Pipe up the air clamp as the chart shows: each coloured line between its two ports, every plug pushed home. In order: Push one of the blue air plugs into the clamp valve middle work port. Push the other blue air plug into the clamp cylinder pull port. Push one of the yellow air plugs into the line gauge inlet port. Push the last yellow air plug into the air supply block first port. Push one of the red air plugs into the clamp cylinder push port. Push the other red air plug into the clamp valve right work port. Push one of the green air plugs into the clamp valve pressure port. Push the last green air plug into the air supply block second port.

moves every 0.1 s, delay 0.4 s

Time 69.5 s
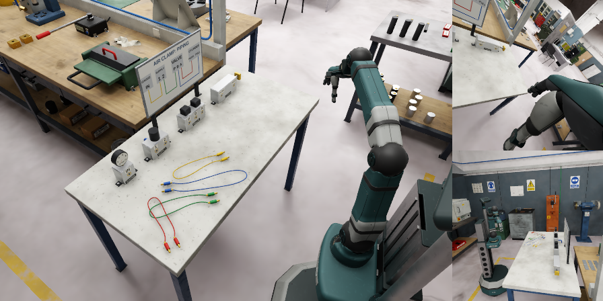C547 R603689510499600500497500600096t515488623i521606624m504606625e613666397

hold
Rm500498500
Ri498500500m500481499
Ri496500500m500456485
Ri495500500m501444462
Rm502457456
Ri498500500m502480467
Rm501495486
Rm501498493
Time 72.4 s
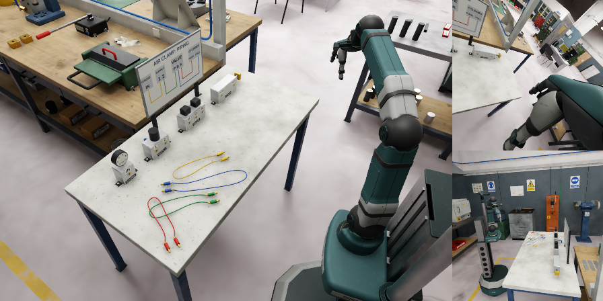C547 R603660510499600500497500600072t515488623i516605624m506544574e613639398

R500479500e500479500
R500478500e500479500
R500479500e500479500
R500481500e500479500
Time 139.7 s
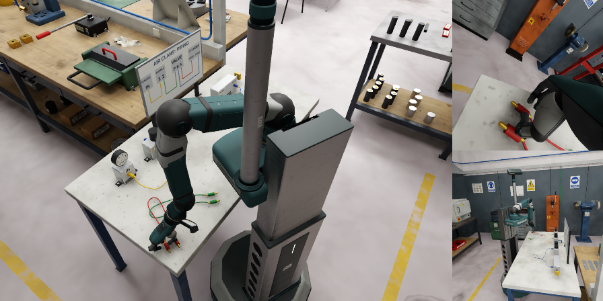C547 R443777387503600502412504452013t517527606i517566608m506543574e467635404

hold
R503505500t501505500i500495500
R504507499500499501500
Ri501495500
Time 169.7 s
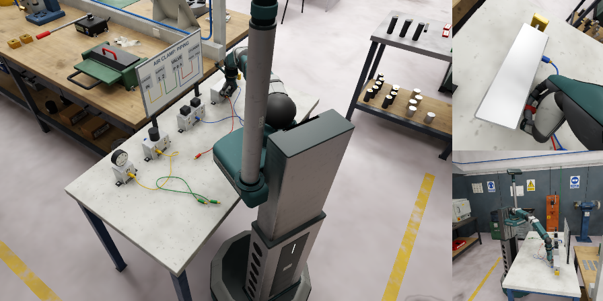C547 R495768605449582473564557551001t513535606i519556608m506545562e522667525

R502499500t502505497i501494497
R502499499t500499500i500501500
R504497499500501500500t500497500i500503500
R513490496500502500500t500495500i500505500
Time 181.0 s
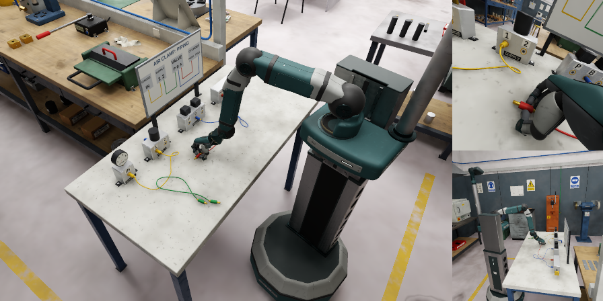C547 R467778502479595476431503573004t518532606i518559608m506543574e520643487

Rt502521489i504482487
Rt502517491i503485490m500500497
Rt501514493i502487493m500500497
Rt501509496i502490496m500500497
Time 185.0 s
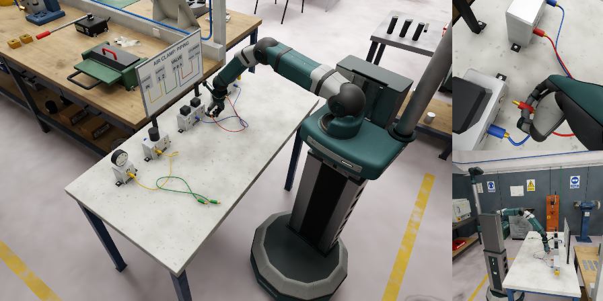C547 R478769563442577474558561554002t518534606i519557608m506545563e537648514

R495500504
R494499505
R493500505500501500500
R493500504499502500500
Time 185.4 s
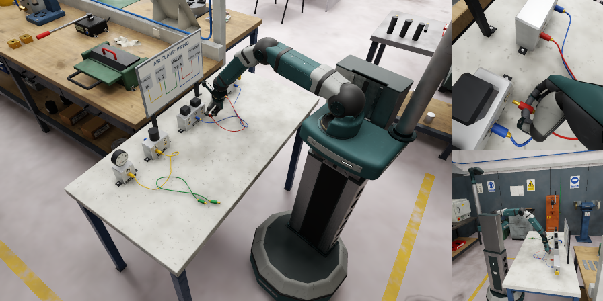C547 R476769564442577473550560562002t518534606i519557608m506545563e537648514

R495499503
Rt501509495i502490494
Rt501511494i502488493
Rt502513492i502486491
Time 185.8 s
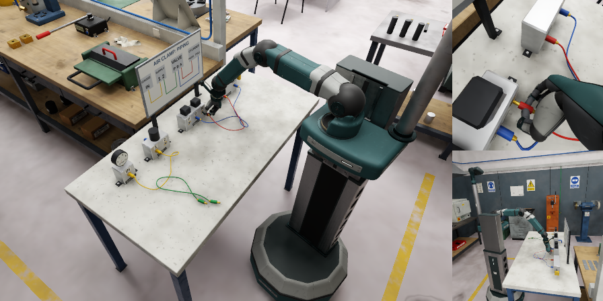C547 R473769566441577474551560562002t518534606i519557608m506545563e537651514

Rt502515491i501484490
Rt502517490i503483489
Rt503519488i504482487
hold
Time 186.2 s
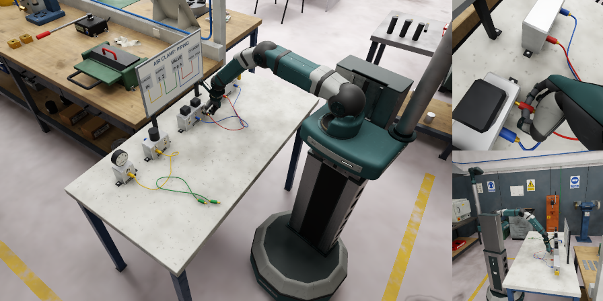C547 R473768567441577474551560562002t518534606i519557608m506545563e537651514

R497500502498503499500
R495500504496506498500
R493499505495507497500
R493500505495506497500
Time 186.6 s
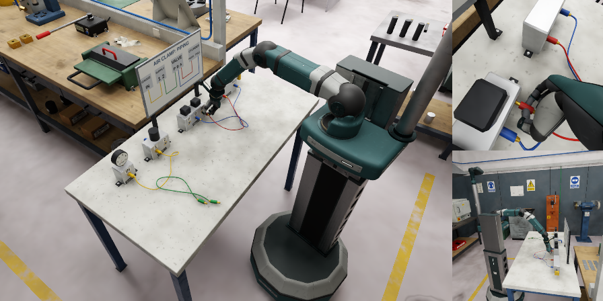C547 R472768566441577474551560562001t518534606i519556608m506545563e537651514

R493499505496505498500
R493499506497504498500
R493499506498503499500
R494500505
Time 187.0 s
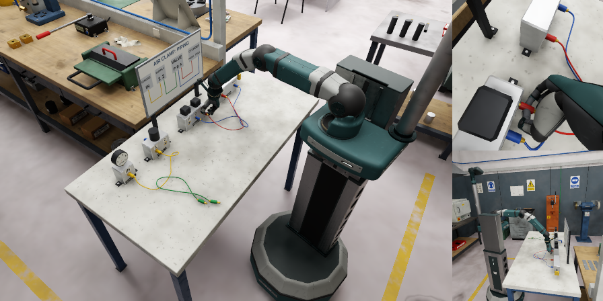C547 R471768567442577474558562553001t516535606i519557608m506545563e536656514

hold
hold
R499499501t504512494i502488493
R501499499t501502499i501498499
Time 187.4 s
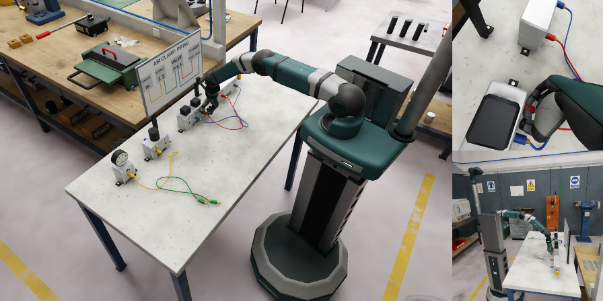C547 R470768568443578474562562549001t514535606i519557608m506545563e536660514

R502499499t499498500i499502500
R503497499t499496501i497504500
R512489496499501499500t499492499i498508499m500499502
R522479489499502499500t501491500i498509499m500499505
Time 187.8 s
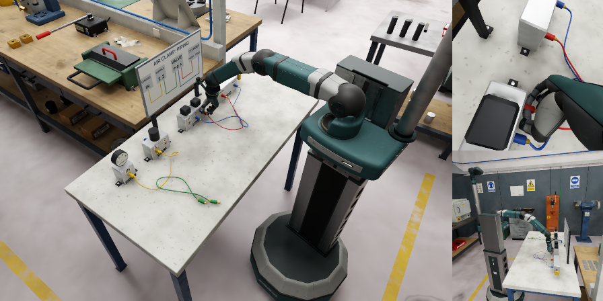C547 R470768568442578474562562549001t515535606i521557608m506545563e536658514

R532475476498502498500t502496500m500499506
R538475462497501497500i499503500m500500506
R540479451496501496500t502502500i500500501m500500506
R540483445495500495500m500499505
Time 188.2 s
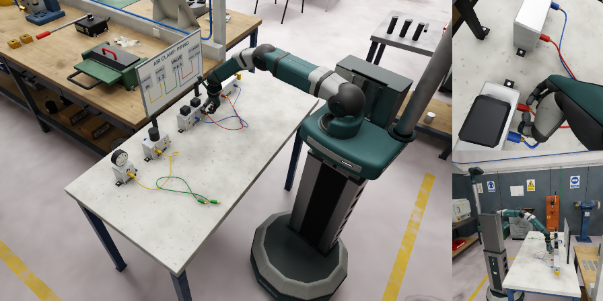C547 R475764566442578475563562547012t514527606i518565607m506545564e537649514

R538487442495499495500i500499500m500499504
R536490440494498494500
R535492439494497493500
R534494439494497493500
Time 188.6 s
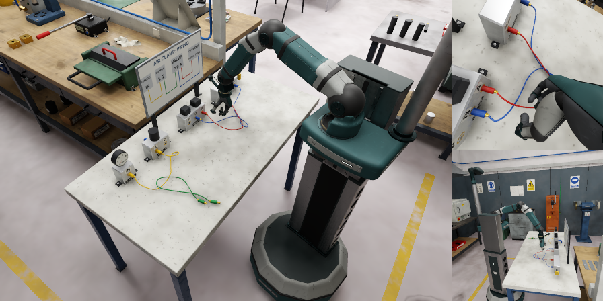C547 R491755547445579472566561543014t517527606i517567608m506544572e541625509

R533495439494496492500
R532496438494495492500
R532497438494493492500
R532498438494492491500
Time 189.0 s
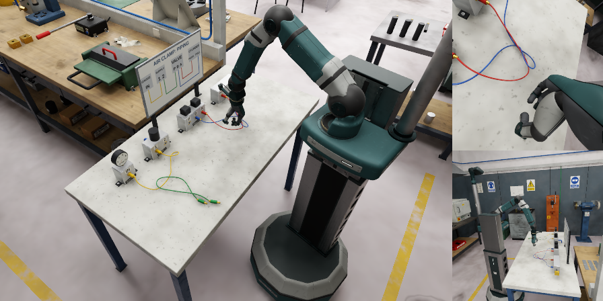C547 R507751522453581465570559541013t517527606i517567608m506543574e543612500

R532499439495491490500
R532500440495489490500
R532501439496486490500
R531501439497483490500
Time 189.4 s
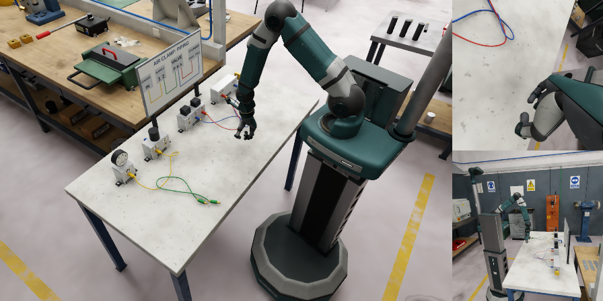C547 R520750495465582455572554543013t517527606i517567608m506543574e541606490

R531502440498480489500
R530502440498476489500
R529503440500472489500
R529504439501468489500
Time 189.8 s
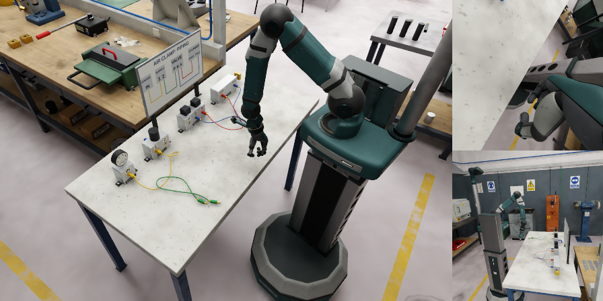C547 R534750468486583447570546554013t517527606i517567608m506543574e535604474

R529504438503465490500
R528504437504462490500
R528505436505462491500
R529505436505462492500
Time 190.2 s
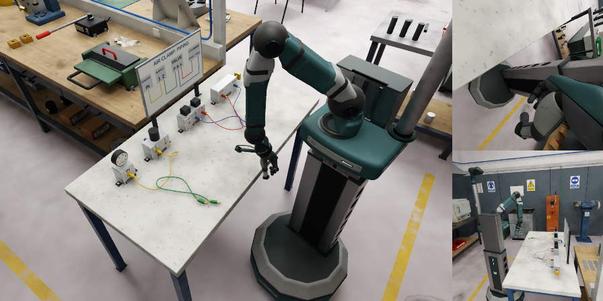C547 R548751442521583449550536579013t517527606i517567608m506543574e530607445

R529505436506465494500
R529506435507469495500
R529507435507473496500
R530507434507476497500
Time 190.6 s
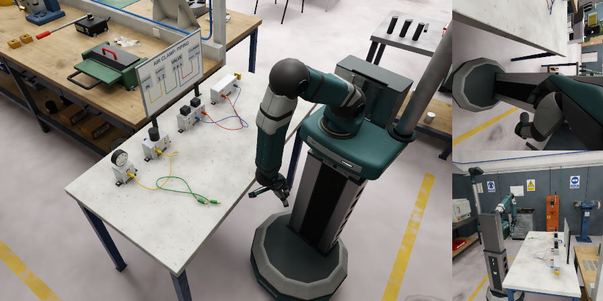C547 R562753415552582477504524597013t517527606i517567608m506543574e544613406

R530507435507479498500
R531507435506482498500
R530507436505485499500
R529507438505488500500
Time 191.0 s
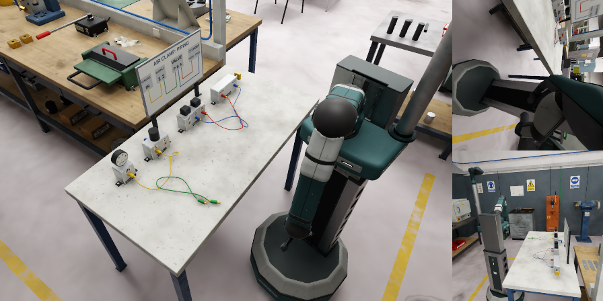C547 R575755388559580510465514593013t517527606i517567608m506543574e568623383

R525507445504490500500
R520506455503493500500
R511504474501496500500
hold
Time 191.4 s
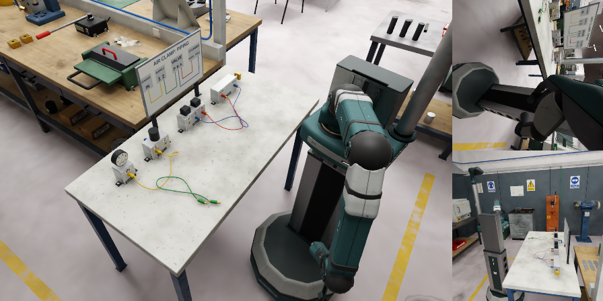C547 R589758362555578531445506583013t517527606i517567608m506543574e586639372

hold
hold
hold
hold
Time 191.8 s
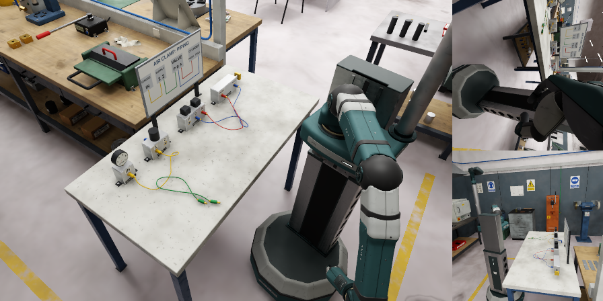C547 R595760350552577537439503579013t517527606i517567608m506543574e592650370

R499500499
hold
hold
hold
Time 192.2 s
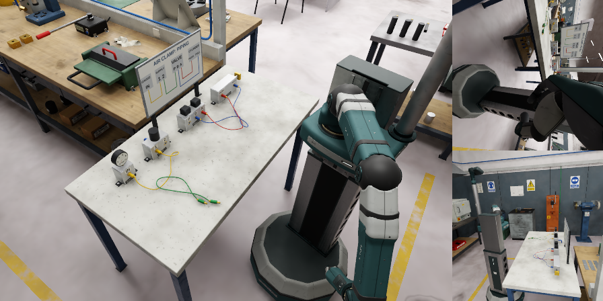C547 R595760350553577537439504579013t517527606i517567608m506543574e591650370

B498500496
B491500486
B481500470
R500499502500500500500 B471501455
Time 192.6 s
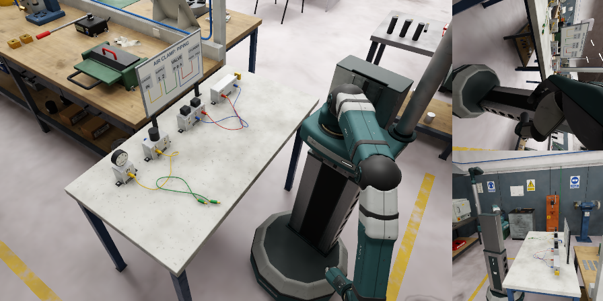C547 R595760350553577537439504579013t517527606i517567608m506543574e591650370

R499499502 B463502442
B458503433
B454503429
R500500500500500500500 B452503428
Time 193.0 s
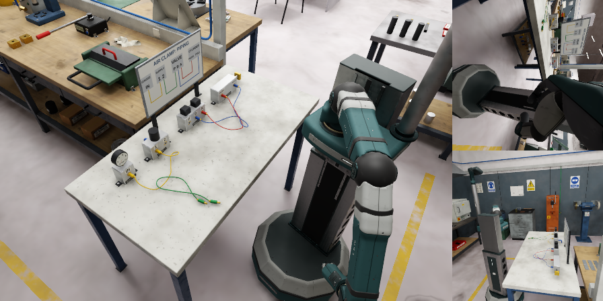C547 R591760356555577533446504584013t517527606i517567608m506543574e589650376

B453503429
B457503433
B463502443
B471502456
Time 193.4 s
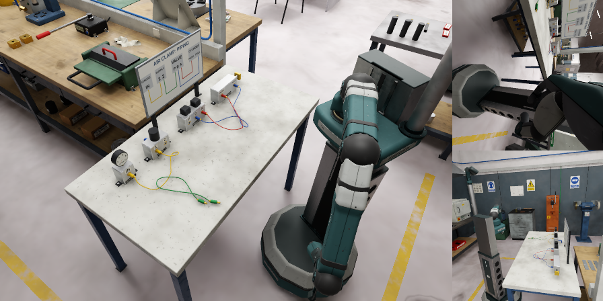C547 R584760374561576521464504593013t517527606i517567608m506543574e586650394

B480501470
R500500499 B490501485
R501500498 B501500492
B513500485
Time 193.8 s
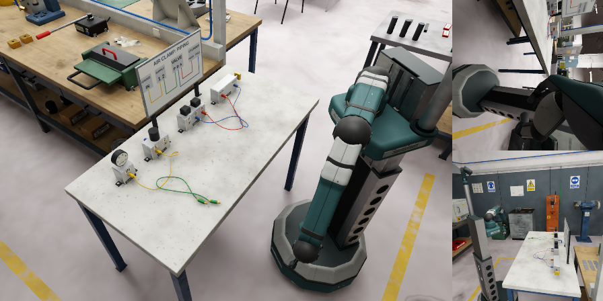C547 R581760390564576509481504598013t517527606i517567608m506543574e586650409

R498501500 B525500469
B535499454
B544498441
R498500501 B551497432
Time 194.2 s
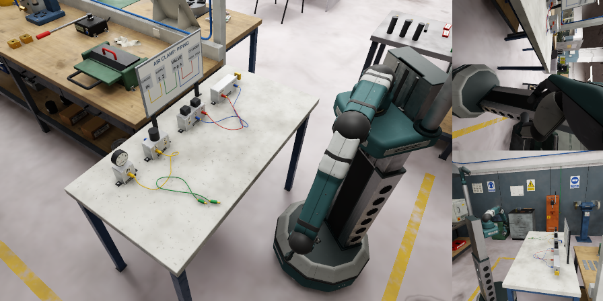C547 R578759392564577507485504599013t517527606i517567608m506543574e584650411

B556497428
B559496425
B559496425
B555496429
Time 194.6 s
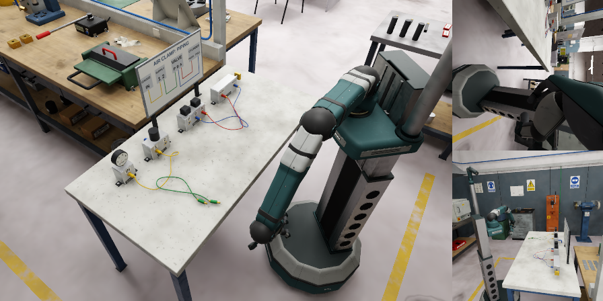C547 R546760401564577497501504600013t517527606i517567608m506543574e555650419

B550497436
B543498445
B534498457
B524499469
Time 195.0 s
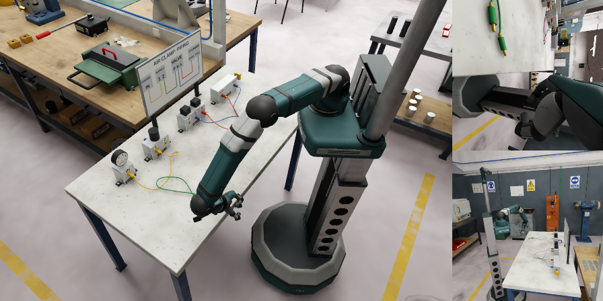C547 R505760420562576483522504597013t517527606i517567608m506543574e518650436

B512499486
R503499498
hold
hold
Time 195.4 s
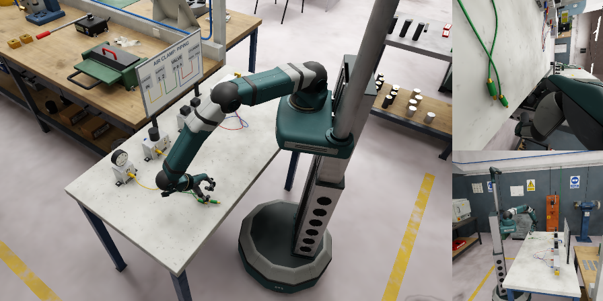C547 R482760437559576474536504593013t517527606i517567608m506543574e498650450

hold
hold
hold
R506509499500499500500 B500500500
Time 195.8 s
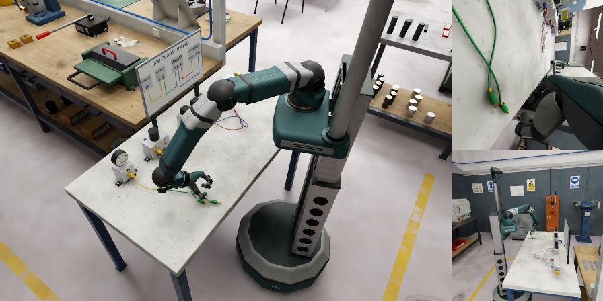C547 R482760437559577474536504593013t517527606i517567608m506543574e497650450

R511518498500498500500
R514524498500498500500
R513525498500498500500
R509524499
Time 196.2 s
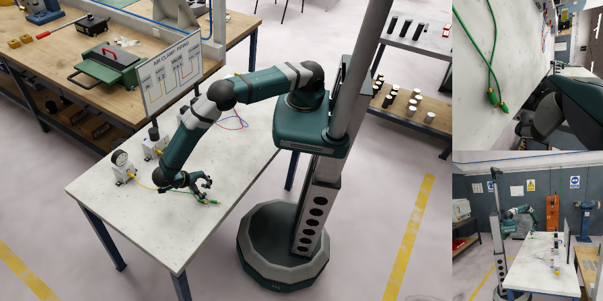C547 R483761437559577475535504594013t517527606i517567608m506543574e497651450

R503521500
R500515500
R500510500
R500505500
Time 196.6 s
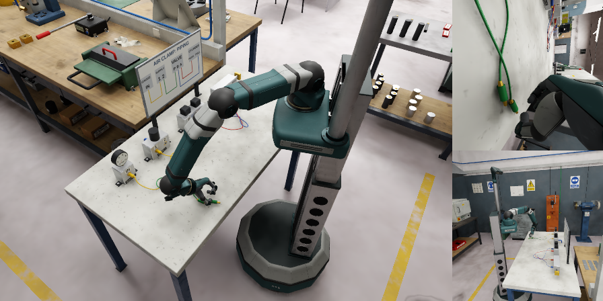C547 R488771436560576477532503595013t517527606i517567608m506543574e498658447

hold
R500500500
hold
R500500500500500500500
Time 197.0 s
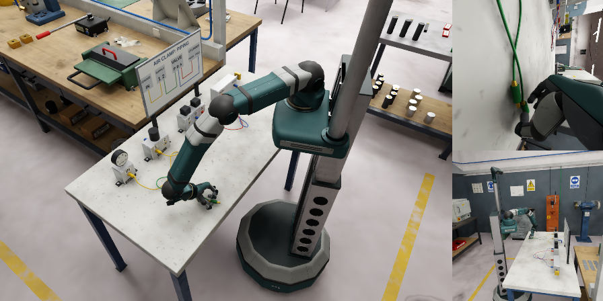C547 R488776436560576477532503595013t517527606i517567608m506543574e498663447

hold
R500501500t501504500i501495500
R500502501
R500503501
Rt500502500i500495500
Rt500502500i500495500
Rt500498500
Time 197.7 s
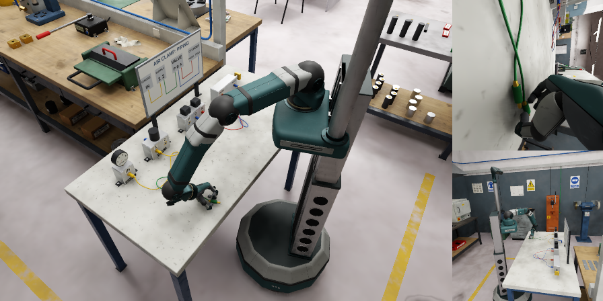C547 R488777436560576477532503595010t517529606i518565608m506543574e498663447

Rt500497500i501495500
Rt500503498i500497498
Rt501513494i502490494m500500497
Rt502520490i503485489
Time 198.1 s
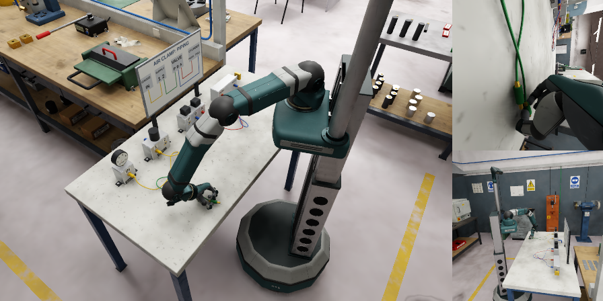C547 R488777436560576477533503595004t518532606i518559608m506543574e498664448

R500500500t502515493i503487492m500500497
Rt501514494m500500497
Rt501514493m500500497
Rt501512494i503488493m500500497
